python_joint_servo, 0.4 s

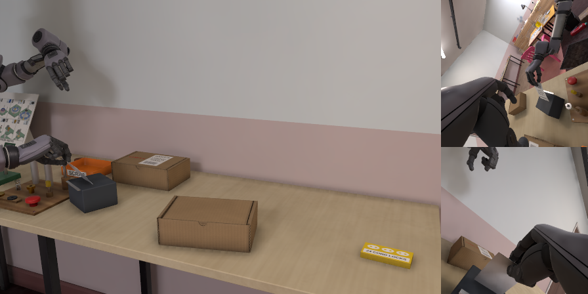R joints -30 2 95 -55 36 49, 359 -147 158, 66 38 -65, 56 32 76, 0, tips 15 40 123, 21 52 125, 5 53 125, -12 43 56, -28 40 51. L joints -10 34 134 -110 69 115, 332 128 335, 45 -18 -88, -5 97 -23, 41, tips 15 -8 118, 24 -84 120, 5 -44 74, -11 -40 66, -27 -38 59. Torso joints 587. Base. Camera 631 -1416 533, 15 95 -27, 99 -15 -1
right.servo_j([-0.532, 0.032, 1.657, -0.966, 0.633, 0.863])
right.gripper.move(0.000)
right.move_thumb(0.015, 0.040, 0.123)
right.move_index(0.021, 0.052, 0.125)
right.move_middle(0.005, 0.053, 0.125)
right.move_ring(-0.012, 0.043, 0.056)
right.move_little(-0.028, 0.040, 0.051)
left.servo_j([-0.172, 0.598, 2.334, -1.924, 1.208, 2.000])
left.gripper.move(0.041)
left.move_thumb(0.015, -0.008, 0.118)
left.move_index(0.024, -0.084, 0.120)
left.move_middle(0.005, -0.044, 0.074)
left.move_ring(-0.011, -0.040, 0.066)
left.move_little(-0.027, -0.038, 0.059)
torso.move(0.587)
base.move(0.000, 0.000, 0.000)

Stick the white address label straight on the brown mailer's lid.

right.servo_j([-0.571, 0.056, 1.802, -1.063, 0.575, 1.013])
right.move_thumb(0.016, 0.047, 0.121)
right.move_index(0.020, 0.048, 0.123)
right.move_middle(0.005, 0.051, 0.124)
right.move_ring(-0.012, 0.042, 0.057)
right.move_little(-0.027, 0.040, 0.051)
left.servo_j([-0.172, 0.600, 2.335, -1.924, 1.207, 2.001])
left.gripper.move(0.040)
